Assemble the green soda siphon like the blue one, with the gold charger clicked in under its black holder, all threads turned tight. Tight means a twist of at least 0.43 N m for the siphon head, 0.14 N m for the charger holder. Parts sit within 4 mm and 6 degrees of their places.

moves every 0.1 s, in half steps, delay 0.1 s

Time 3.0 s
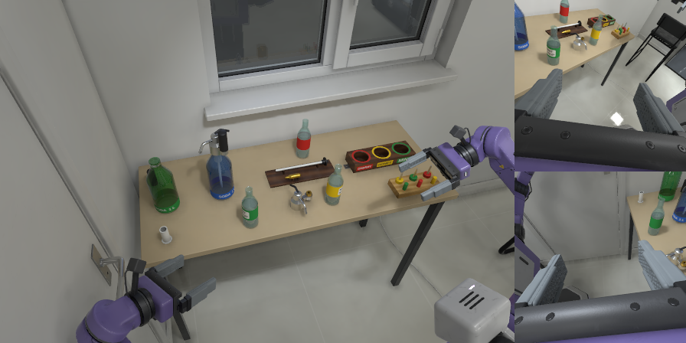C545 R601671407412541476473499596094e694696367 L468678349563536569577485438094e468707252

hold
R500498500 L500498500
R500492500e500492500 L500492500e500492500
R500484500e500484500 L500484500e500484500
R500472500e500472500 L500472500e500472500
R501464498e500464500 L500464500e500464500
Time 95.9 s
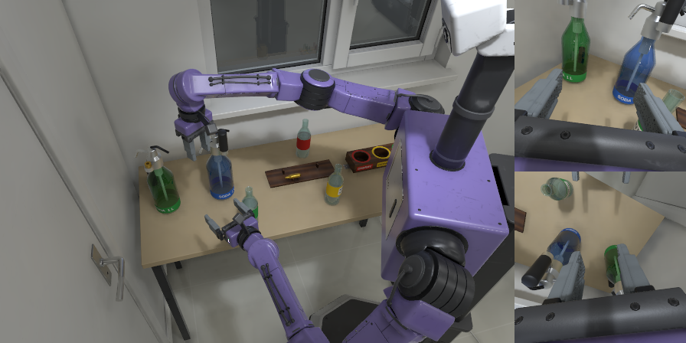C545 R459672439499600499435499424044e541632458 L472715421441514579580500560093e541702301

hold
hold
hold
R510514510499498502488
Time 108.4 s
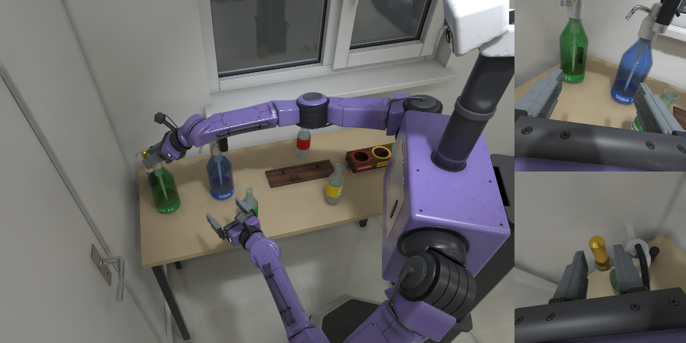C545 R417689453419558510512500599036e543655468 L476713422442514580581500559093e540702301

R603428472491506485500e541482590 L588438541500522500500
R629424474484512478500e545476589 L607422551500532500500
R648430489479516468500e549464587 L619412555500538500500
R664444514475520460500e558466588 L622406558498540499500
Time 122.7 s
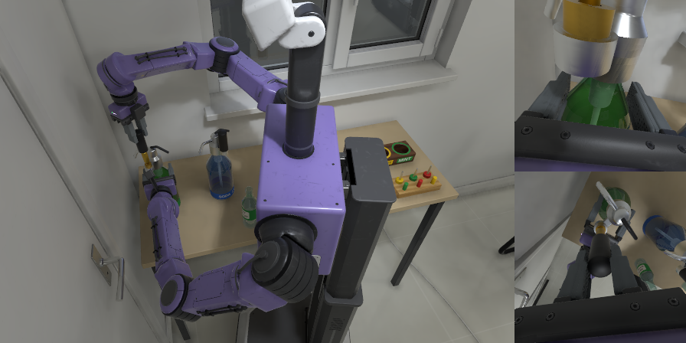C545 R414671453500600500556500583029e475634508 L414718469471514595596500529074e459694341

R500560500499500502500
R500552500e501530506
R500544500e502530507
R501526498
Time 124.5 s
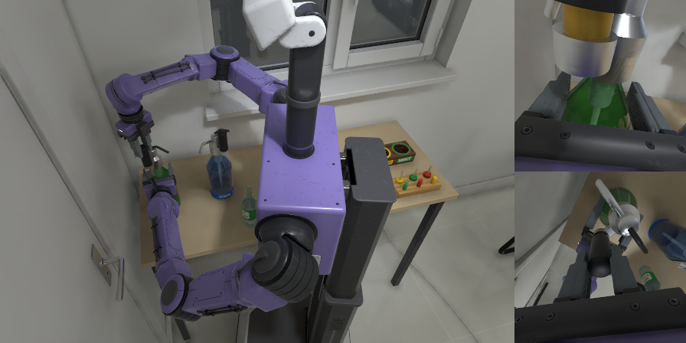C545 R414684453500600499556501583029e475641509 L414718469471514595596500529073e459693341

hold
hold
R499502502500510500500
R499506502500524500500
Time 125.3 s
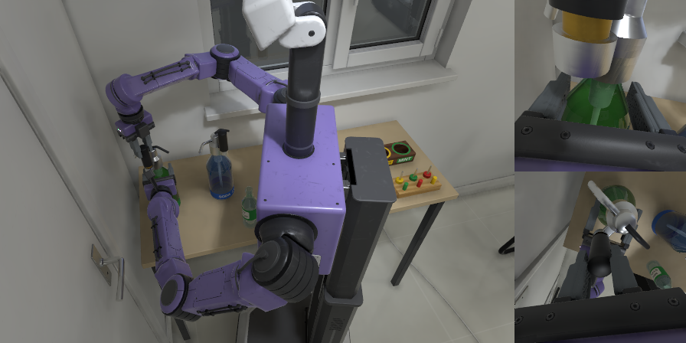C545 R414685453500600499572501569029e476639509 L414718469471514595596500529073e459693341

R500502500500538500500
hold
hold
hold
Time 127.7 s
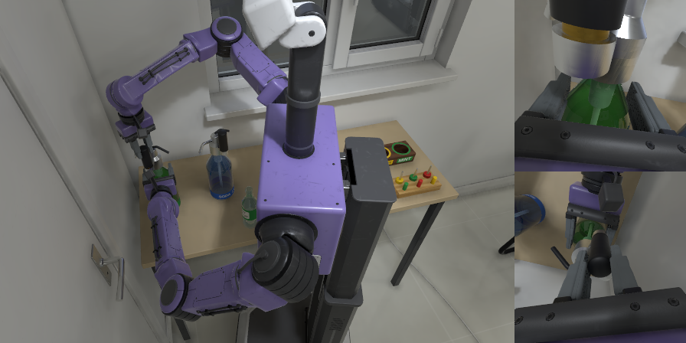C545 R414685453500600500414500450028e479615503 L414718469471514595596500529073e459693341

R497504500500554500500
hold
hold
R499504502499502502500
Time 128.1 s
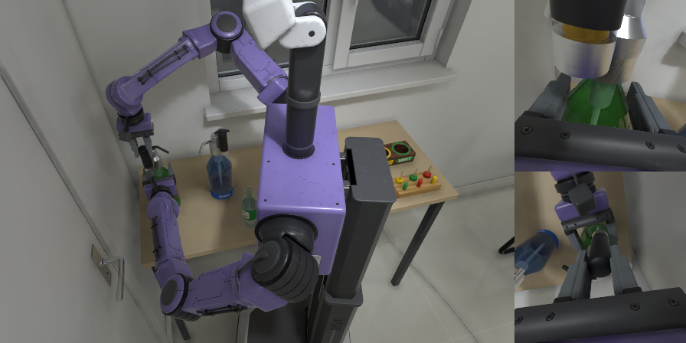C545 R414685453500600500402500480028e480613502 L414718469471514595596500529073e459693341

hold
hold
hold
R499500502500500500500
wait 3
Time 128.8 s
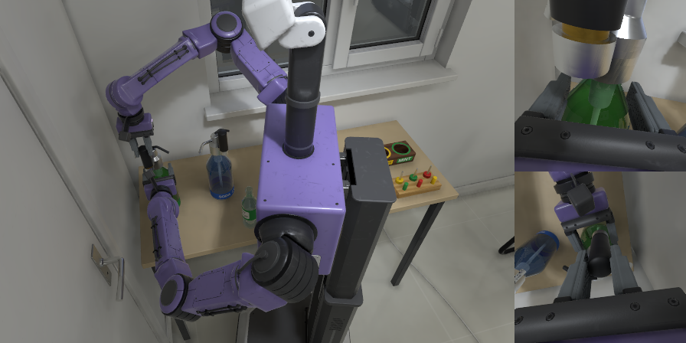C545 R414685453500600500402500481028e480612502 L414718469471514595596500529073e459693341

R500500500
hold
hold
hold
R500500500500500500512
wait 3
R500500500500490500500
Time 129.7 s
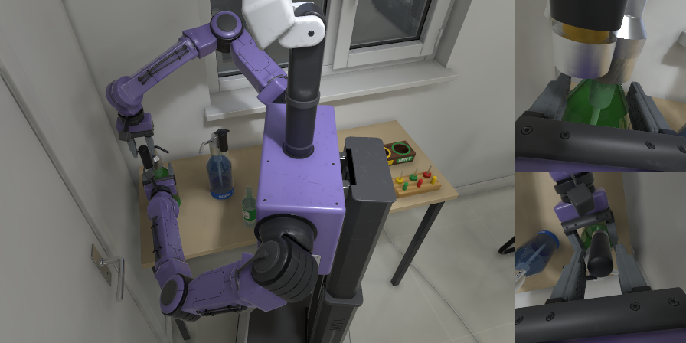C545 R414685453500600500402500481040e480612502 L414718469471514595596500529073e459693341

R500502500500448500500
R498504499500402500500e495532516
R498504499500368500500
R499502502500354500500e493548522
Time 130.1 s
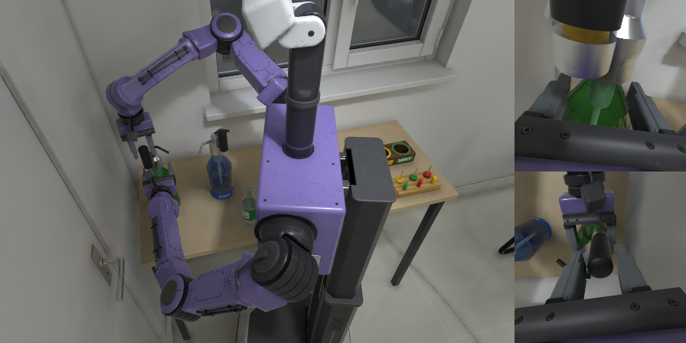C545 R414685453500600500424500435040e479616504 L414718469471514595596500529073e459693341

R499500502500350500500
R500500500500348500500e494544518
R500500500500348500500
R500500500502348501500e493542512
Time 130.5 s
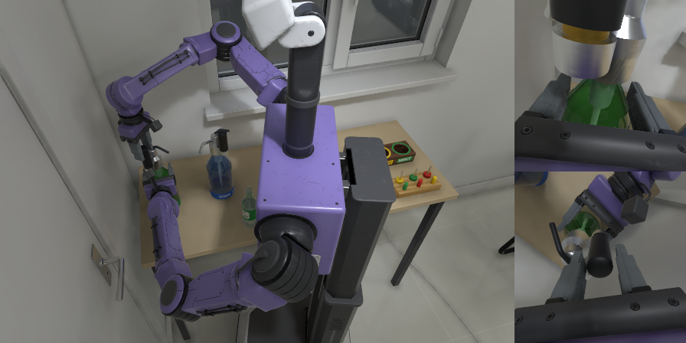C545 R414685453500600500489500401040e478623507 L414718469471514595596500529073e459693341

R500500500502348501500
R500502500500348500500
R500500500500350500500e495538509
R500500500500350500500
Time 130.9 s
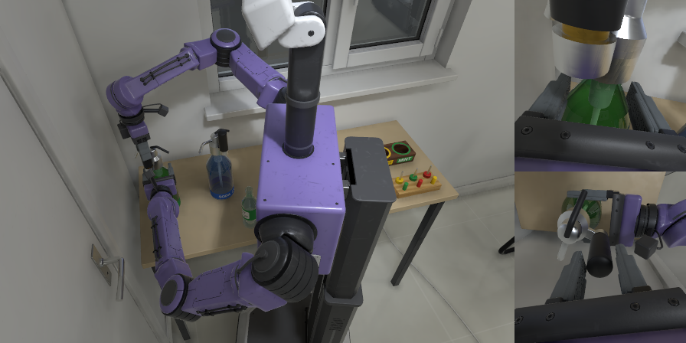C545 R414685453500600500567500426040e477629508 L414718469471514595596500529073e459693341

R500500500502350501500
R500500500502348501500e493534502
R500500500502348501500
R500500500502348501500e493542502
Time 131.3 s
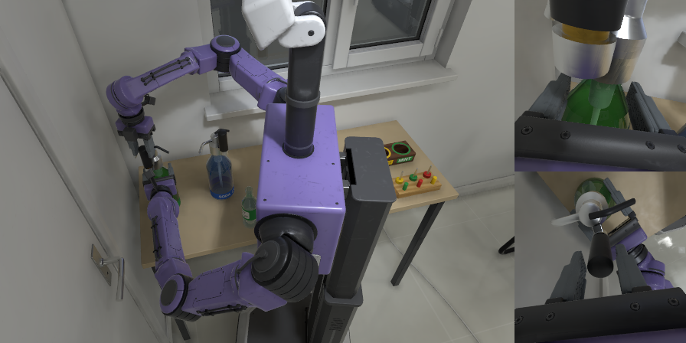C545 R414685453499600500600501502040e477634509 L414718469471514595596500529073e459693341

R500500500502348501500
R500502500503348500500
R500500500501348498500e492532497
R500500500501350498500
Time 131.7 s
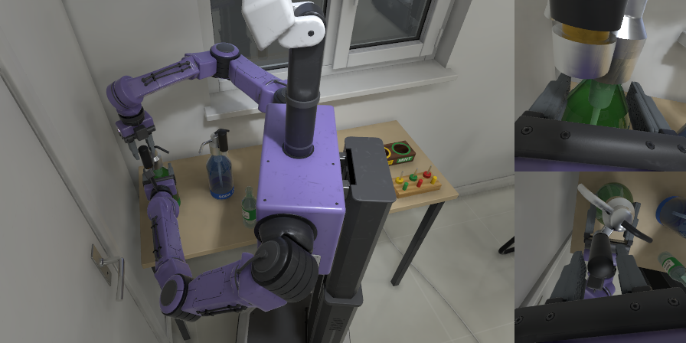C545 R414685453499600500564500576040e476640509 L414718469471514595596500529073e459693341

R498500499500350500500e492538497
R498500499500350500500
R500500500500348500500e495540496 Le504498501
R500502500500358500500
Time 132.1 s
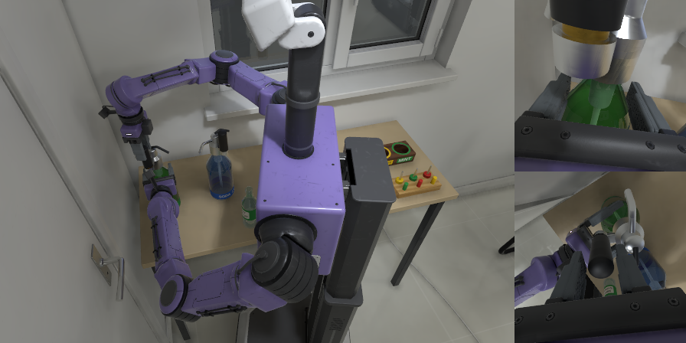C545 R414685453500600500475500597040e475646509 L414718469471514595596500529073e459693341

R500502500500400500500
R500500500500446500460
R500500500
hold
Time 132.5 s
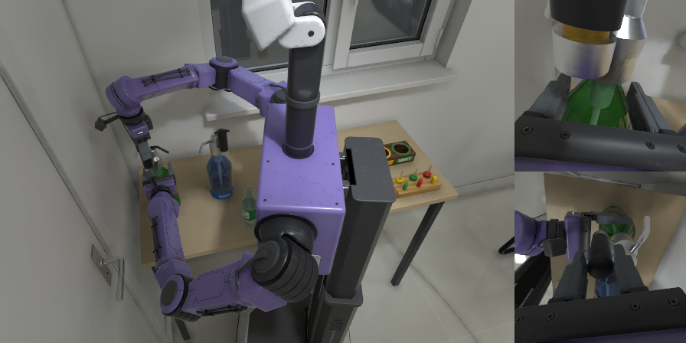C545 R414685453500600500444500583029e474649508 L414718469471514595596500529073e459693341

hold
R500500500500512500500
R500500500500552500500
R500500500500598500500e503482505
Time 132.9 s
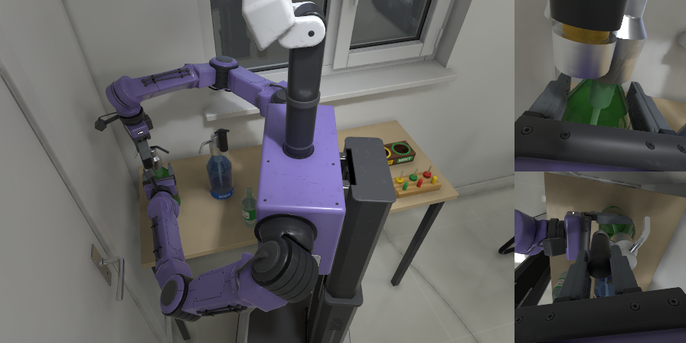C545 R414685453500600500456500590029e474648508 L414718469471514595596500529073e459693341

R500500500500632500500
R500500500500646500500
R500500500500650500500e506466505
R500500500499652502500
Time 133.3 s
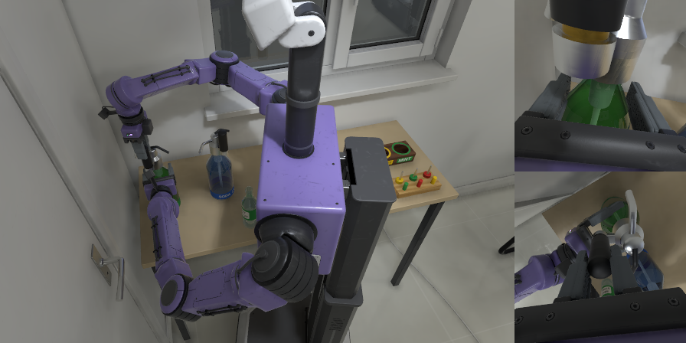C545 R414686453500600500524500597029e475643509 L414718469471514595596500529073e460693341

R500500500499652502500
R500500497499652502500e504464498
R500500497499652502500
R498500499499650502500e506474499
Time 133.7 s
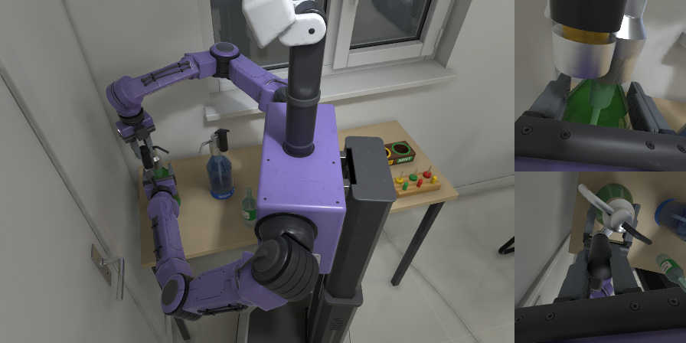C545 R414686453500600500589500545029e476637509 L414718469471514595596500529073e460693341

R498500499499650502500
R498500499499652502500
R498500499499652502500e505468497
R498500499499652502500
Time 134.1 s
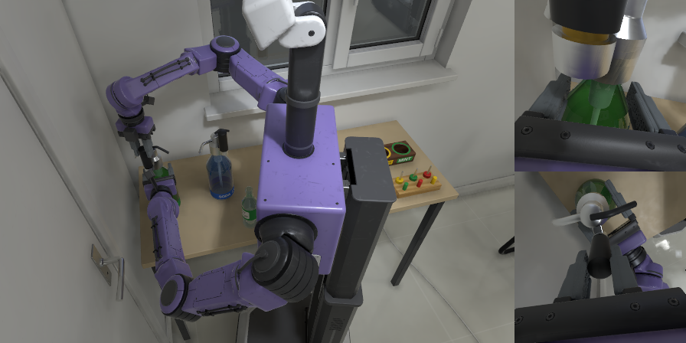C545 R414686453500600500593500463029e477631509 L414718469471514595596500529073e459693341

R498500499499652502500
R498500499499652502500e507468495
R498500499499652502500
R497500500499652502500
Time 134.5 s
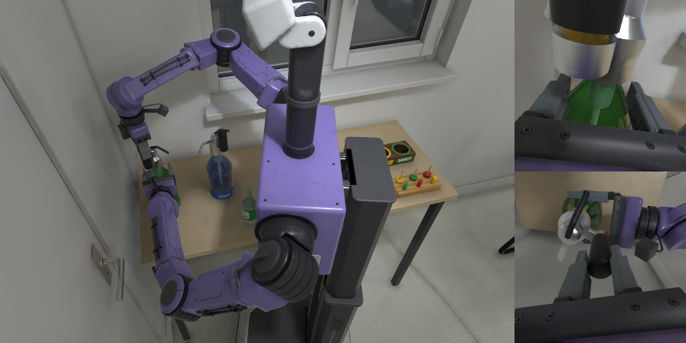C545 R414686453500600500533500406029e478626508 L414718469471514595596500529073e459693341

R497500500499652502500e506464489
R497500500500652500500
R497500500500650500500e505464487
R497500500499650502500
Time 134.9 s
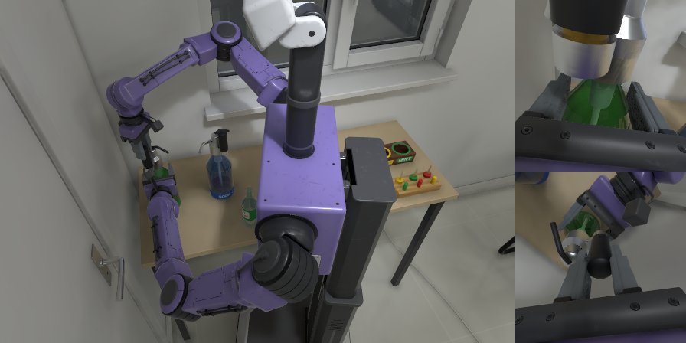C545 R414686453500600500451500413029e478620505 L414718469471514595596500529073e459693341

R497500500499652502500e506460482
R497500500499642502500
R497500500499600502500
R499500502499554502500
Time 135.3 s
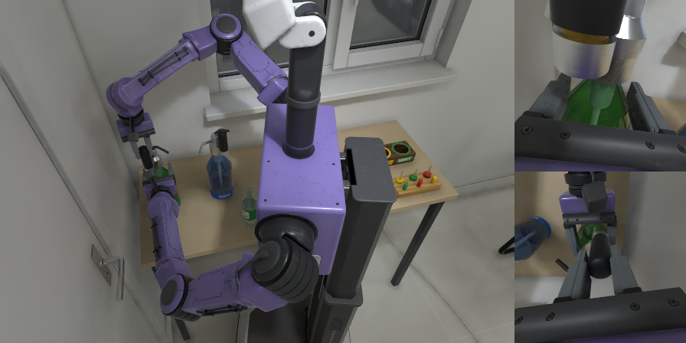C545 R414686453500600500404500473029e479613502 L414718469471514595596500529073e459693341

hold
hold
hold
R499500502500500500512
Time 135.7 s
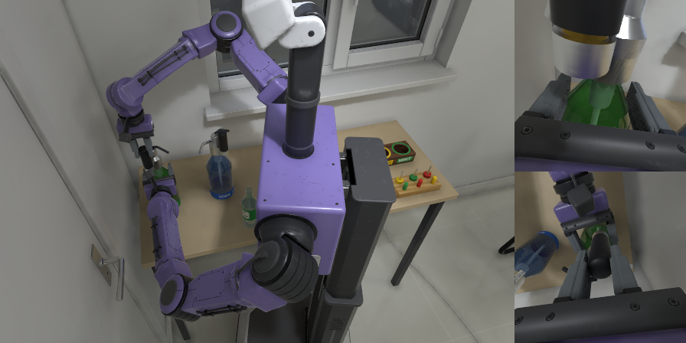C545 R414686453500600500402500481029e480612502 L414718469471514595596500529073e459693341

hold
hold
R500500500499470502500e498514509
R498500499499424502500
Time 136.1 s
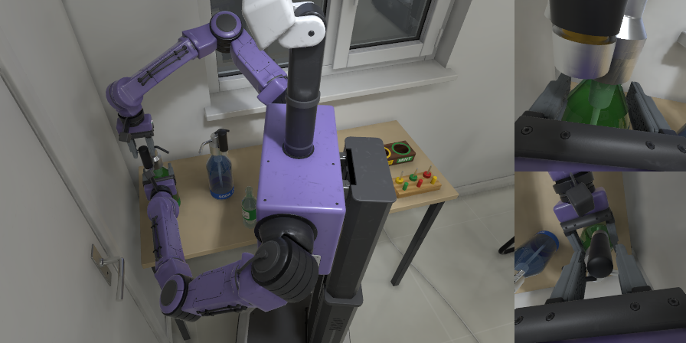C545 R414686453500600500402500478041e480613502 L414718469471514595596500529072e459693341

R500500500500382500500e494540521
R500500500500360500500
R500500500500352500500e492546519
R499500502502350501500
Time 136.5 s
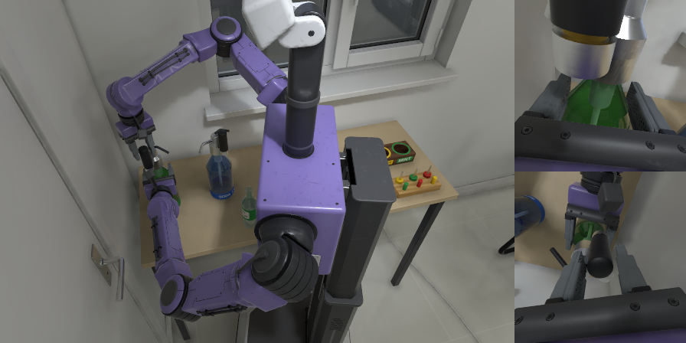C545 R414686453500600500440500420041e479619505 L414718469471514595596500529072e459693341

R500500500502348501500e493542515
R500500500502348501500
R500500500501348498500e493540509
R500500500501348498500
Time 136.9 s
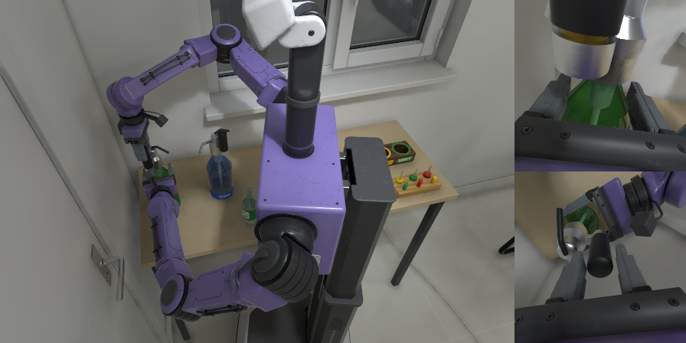C545 R414686453500600500531500405041e478625507 L414718469471514595596500529072e459693341

R499500502500348500500e494540508
R499500502500348500500
R500500500500350500500e493536505
R498500499502350501500
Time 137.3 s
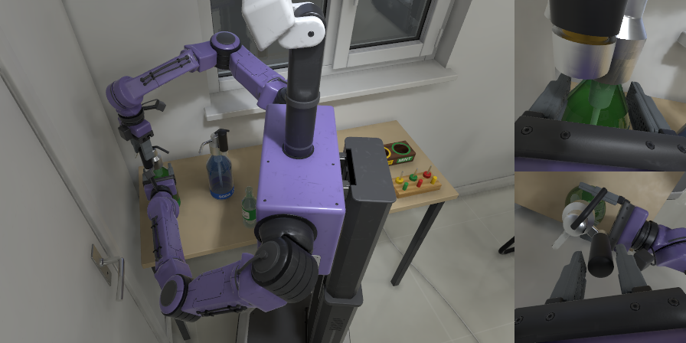C545 R414686453500600500587500451041e477631509 L414718469471514595596500529072e459693341

R498502499502350501500e493540505
R500502500502348501500
R500502500500348500500
R500500500500348500500e498536503
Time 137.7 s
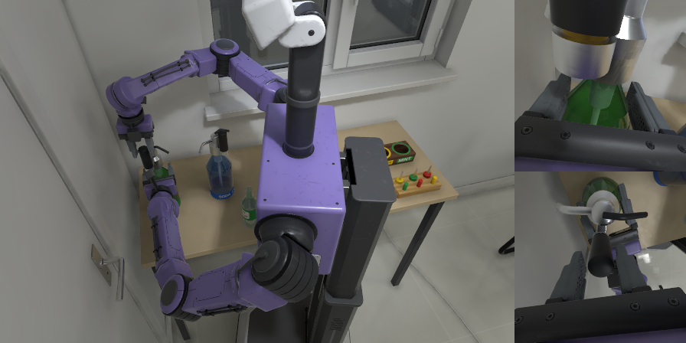C545 R414686453499600500594501533041e476637509 L414718469471514595596500529072e460693341

R500500500500348500500
R500500500502348501500
R500500500502348501500e496536499
R500500500502350501500
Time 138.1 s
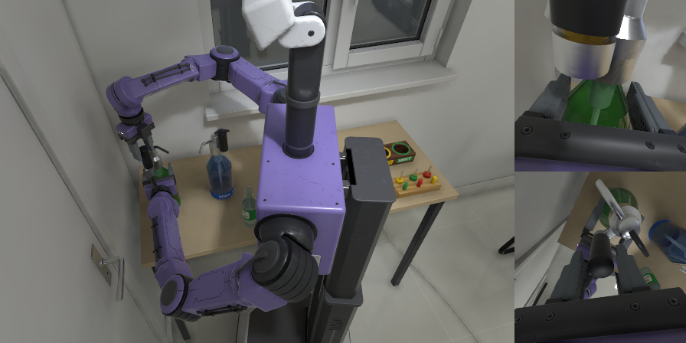C545 R414686453499600500537500593041e475642509 L414718469471514595596500529072e459693341

R500500500500350500500e494538498
R500500500501350498500
R500500500500378500500e494532495 Le502502501
R500500500500424500460
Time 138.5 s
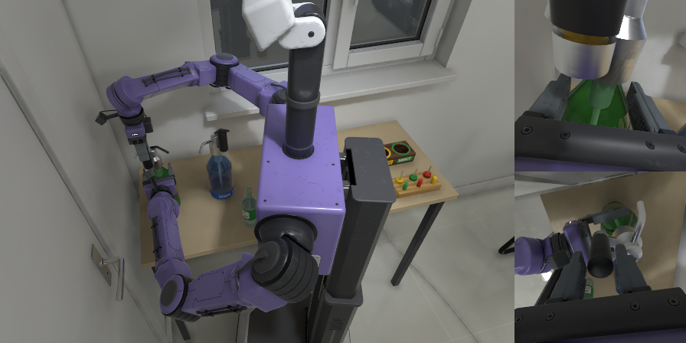C545 R414686453500600500457500590041e474648509 L414718469471514595596500529072e459694340

R500500500500466500500
hold
hold
hold
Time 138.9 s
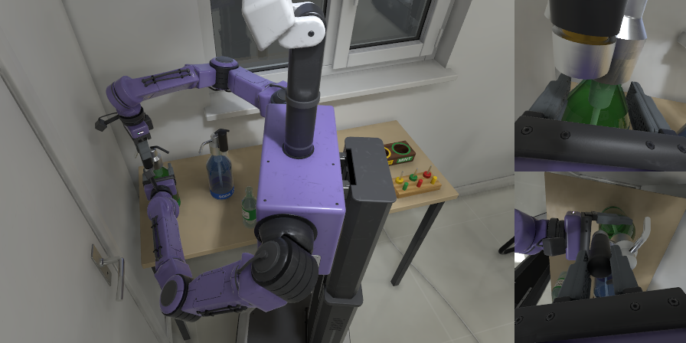C545 R414686453500600500444500583029e474649508 L414718469471514595596500529072e459693341

R500502500500530500500
R500502500500576500500
R500502500500618500500e503470502
R500502500500640500500
R500502500500648500500e505472504
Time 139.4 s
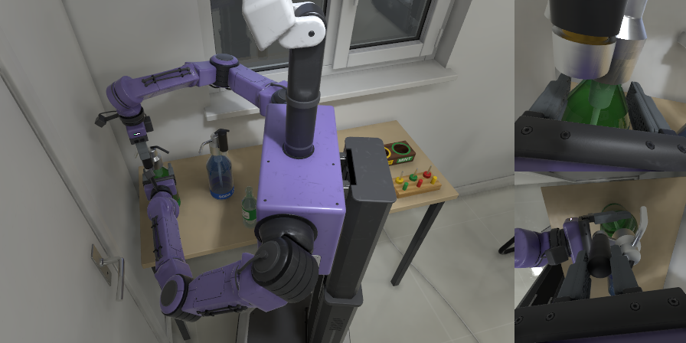C545 R414686453499600500483500599029e475645509 L414718469471514595596500529072e459694340

R500502500500652500500
R500502500500652500500
R500502500498652499500e506468502
R498502499498652499500
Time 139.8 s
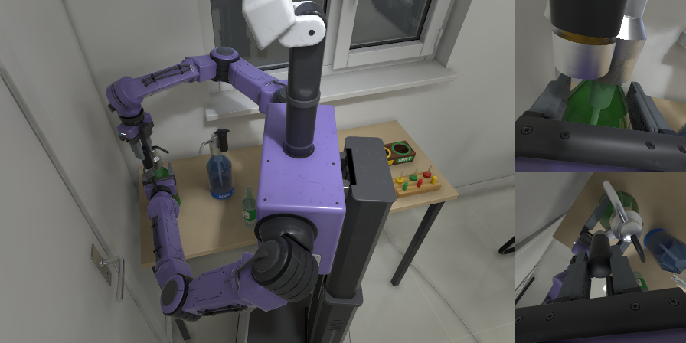C545 R414686453499600500562500578029e476639509 L414718469471514595596500529072e460693341

R498502499497652500500
R498502499499652502500e506470499
R498502499499652502500
R498502499500652500500
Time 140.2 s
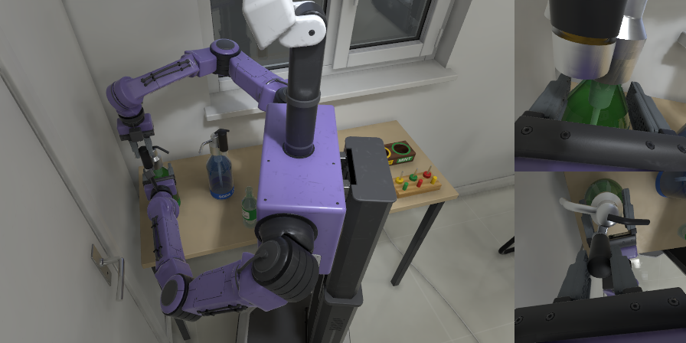C545 R414686453500600500600500494029e476634509 L414718469471514595596500529072e460693341

R498502499499652502500e505470497
R498502499499652502500
R497502500499650502500
R497502500499650502500e506464492
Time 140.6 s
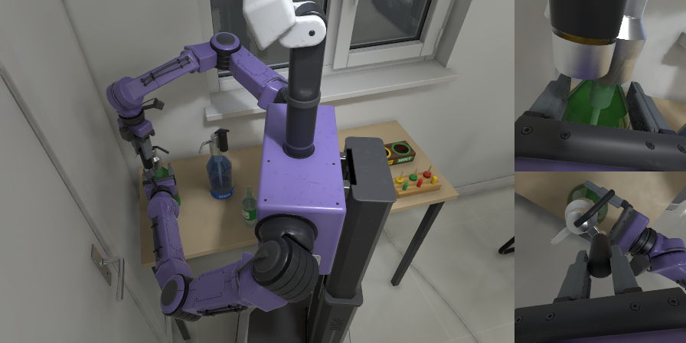C545 R414686453500600500569500428029e477628508 L414718469471514595596500529072e459693341

R497502500499652502500
R497502500499652502500e505468491
R497502500499652502500
R497502500499652502500e504466488
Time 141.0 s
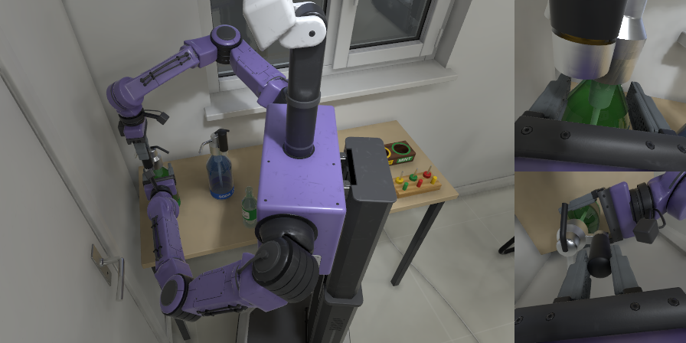C545 R414686453500600500492500400029e478622506 L414718469471514595596500529072e459693341

R497502500499652502500
R497502500499652502500e505464484
R497502500499650502500
R497500500499622502500
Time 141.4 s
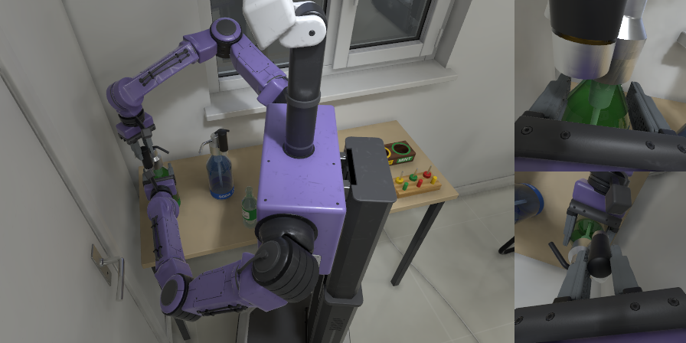C545 R414686453500600500419500441029e479616504 L414718469471514595596500529072e459693341

R499500502499576502500
hold
hold
hold
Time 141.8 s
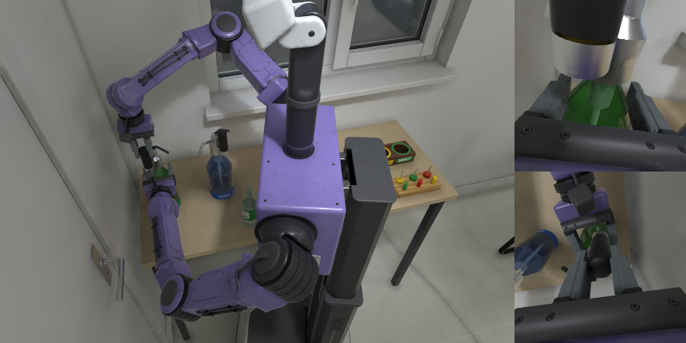C545 R414686453500600500402500480029e480612502 L414718469471514595596500529072e459693341

hold
R499500502500500500511
hold
hold
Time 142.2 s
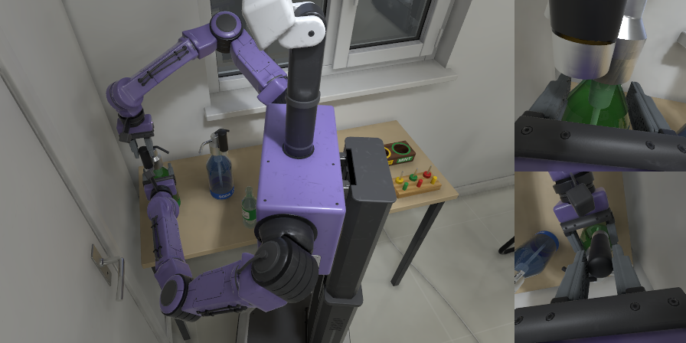C545 R414686453500600500402500481040e480612502 L414718469471514595596500529072e459693341

hold
R498500499499490502500e499510507
R498500499499448502500
R500502500500402500500e495536519
R500500500500368500500
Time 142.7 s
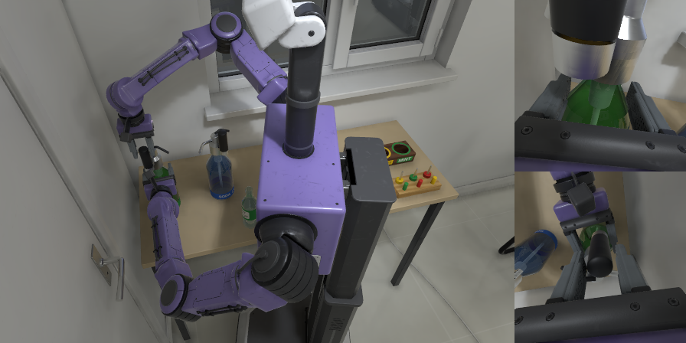C545 R414686453499600500405499467040e479615503 L414718469471514595596500529072e459693341

R500502500501354498500e492546519
R499500502500350500500
R499500502500350500500
R500500500500348500500e495540513
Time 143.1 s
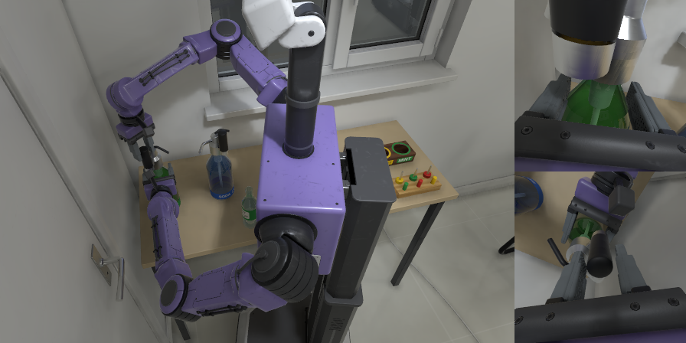C545 R414686453500600500458500409040e478622506 L414718469471514595596500529072e459693341

R500500500502348501500
R500502500502348501500e493540509
R500500500502350501500
R500500500500350500500e494538508
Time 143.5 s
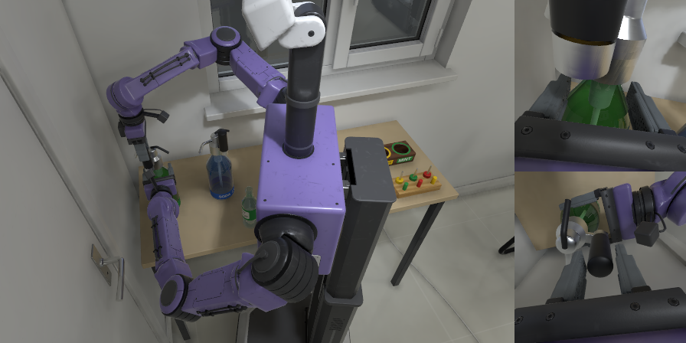C545 R414686453499600500550500413040e478628508 L414718469471514595596500529072e459693341

R500500500501348498500
R500502500501348498500e493538505
R498502499502348501500
R498500499500350500500e495538503
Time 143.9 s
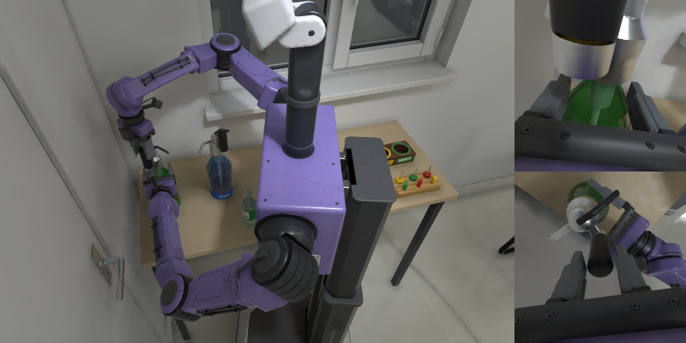C545 R414686453500600500596500470040e476633509 L414718469471514595596500529072e459693341

R500500500500348500500
R499500502500348500500
R499500502502348501500e496536502
R499500502502350501500
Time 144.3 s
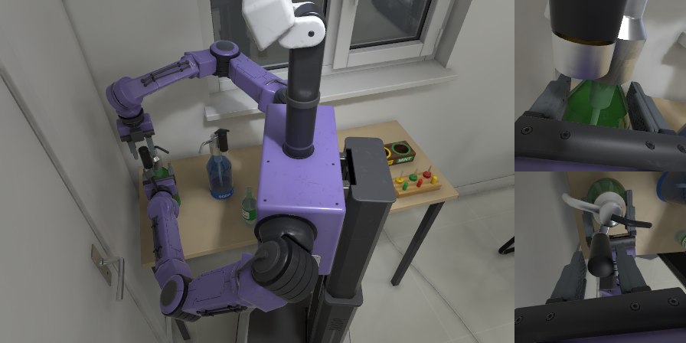C545 R414686453500600500579500561040e476639509 L414718469471514595596500529072e459693341

R500500500502350501500
R500502500500348500500e496536499
R500502500500348500500
R500502500500348500500e495542496 Le499500502
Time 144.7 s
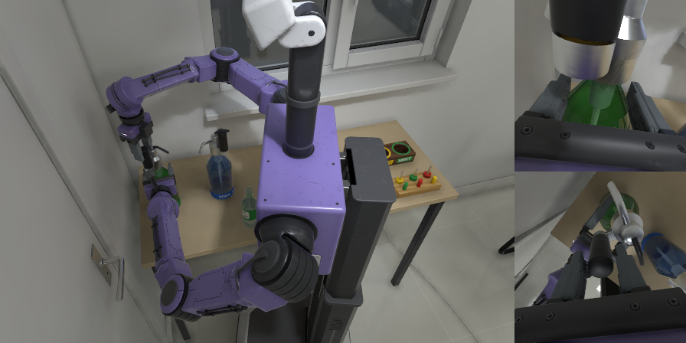C545 R414686453499600500517500599040e475644509 L414718469471514595596500529072e459693341

R500500500500360500500
R500500500500400500500
R500500500500446500460
hold
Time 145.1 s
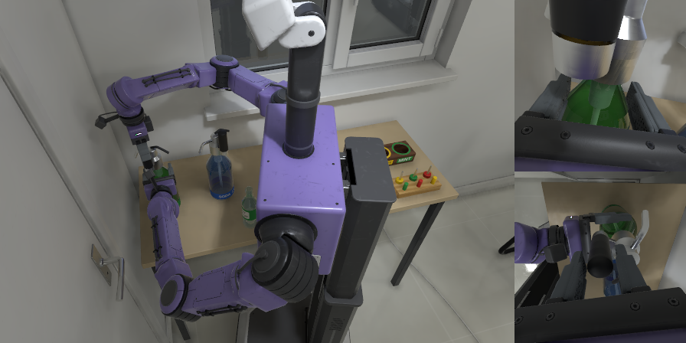C545 R414686453500600500446500584029e475649509 L414718469471514595596500529072e459693341

hold
hold
R500500500500512500500
R500500500500552500500e498492499
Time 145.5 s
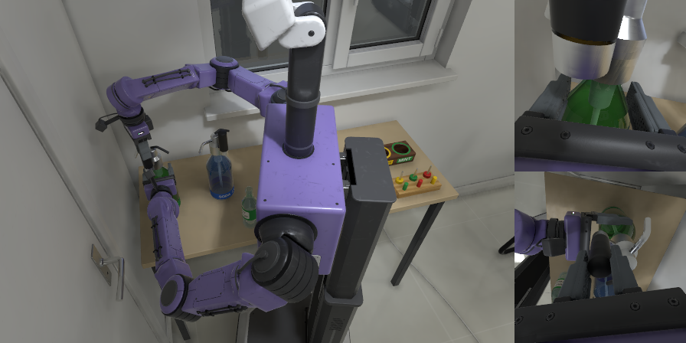C545 R414686453500600500444500583029e475649509 L414718469471514595596500529072e459693341

R500500500500596500500
R500500500500630500500
R500500500500646500500e505466504
R500500500500650500500
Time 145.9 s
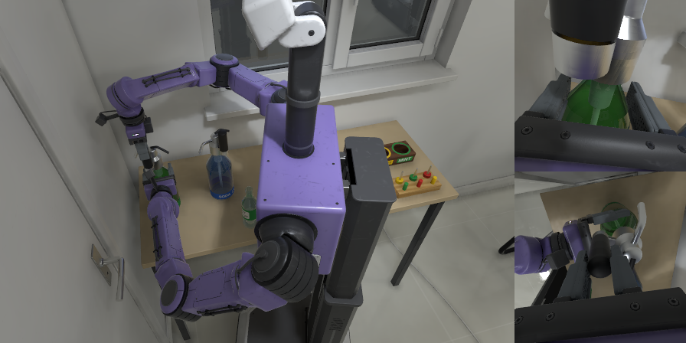C545 R414686453499600500492500600029e475645509 L414718469471514595596500529072e460693341

R500500500498650499500
R500500500498650499500e504468501
R500500500498650499500
R498500499500652500500
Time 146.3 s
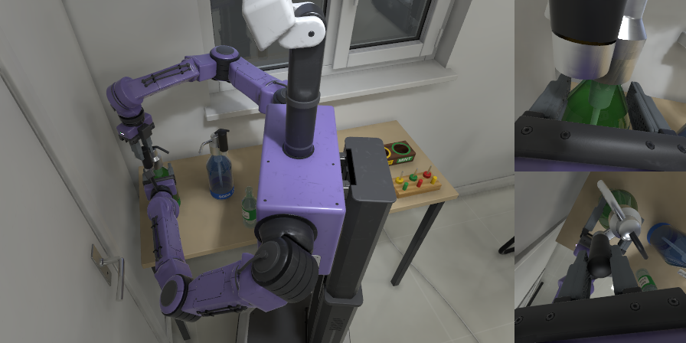C545 R414686453500600500569500572029e476639509 L414718469471514595596500529072e459694341

R498500499499652502500e506468499
R498500499499652502500
R498500499499650502500e506472499
R498500499499650502500
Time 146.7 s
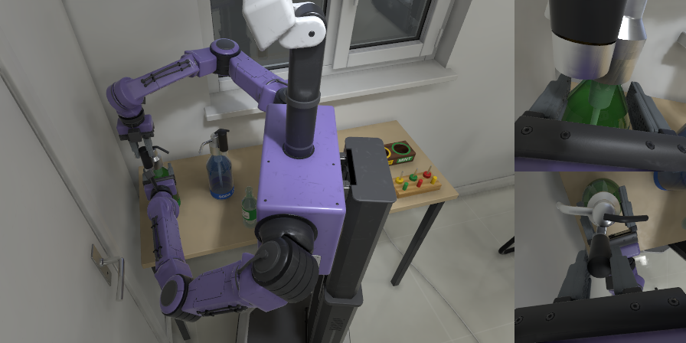C545 R414686453500600500600500495029e476633509 L414718469471514595596500529072e459693340

R498500499499650502500e505470497
R498500499499650502500
R498500499499652502500e505468494
R497500500499652502500
